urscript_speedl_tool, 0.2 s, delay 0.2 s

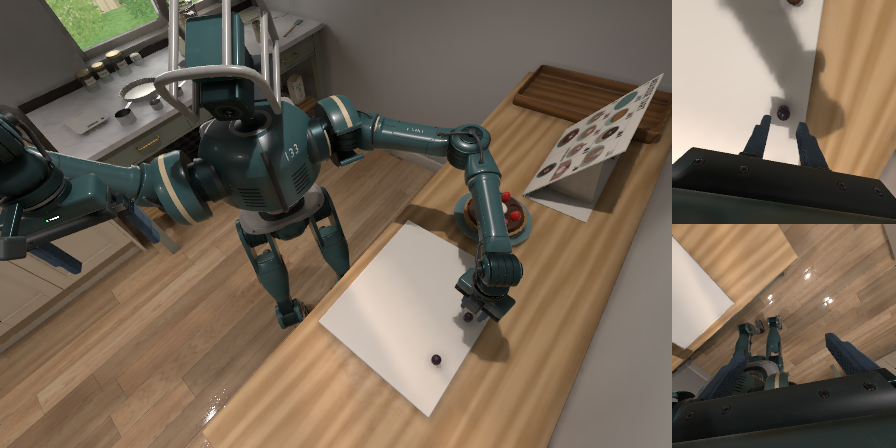R -389 363 252, 0 100 0, -92 0 -40, 110. L 255 759 279, 1 100 0, 63 -1 -78, 36. Base. Camera 833, -9 80 60, 99 11 0

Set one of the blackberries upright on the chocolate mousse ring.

speedl(in_tool([0.000, 0.000, 0.000, 0.00, 0.00, 0.00]), a=5) # right
rq_move(0) # right
speedl(in_tool([-0.001, 0.001, 0.080, 0.03, -0.04, 0.00]), a=5) # left
rq_move(172) # left
set_base([0.000, 0.000, 0.00])
